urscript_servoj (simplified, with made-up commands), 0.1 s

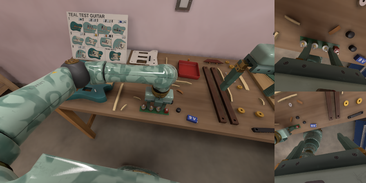R joints 115 61 -88 120 -117 125 -163, 393 -265 1120, 0 0 -100, 0 -100 0, 110. L joints 80 8 -89 93 108 -109 122, 419 -28 900, 0 1 -100, 3 -100 -1, 56. Torso joints 332. Base. Head 10 52. Camera 143 13 1361, 61 11 -79, 17 -98 0
right: servoj([2.0129, 1.0585, -1.5377, 2.1024, -2.0455, 2.1885, -2.8374])
right: rq_move(0)
left: servoj([1.3955, 0.1344, -1.5508, 1.6158, 1.8825, -1.9090, 2.1243])
left: rq_move(124)
set_torso([0.332])
set_base([0.000, 0.000, 0.0000])
set_head([0.1742, 0.9067])

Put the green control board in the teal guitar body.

right: servoj([2.0127, 1.0582, -1.5380, 2.1016, -2.0456, 2.1884, -2.8379])
left: servoj([1.3968, 0.1334, -1.5511, 1.6160, 1.8848, -1.9096, 2.1258])
left: rq_move(217)
set_head([0.1725, 0.9079])
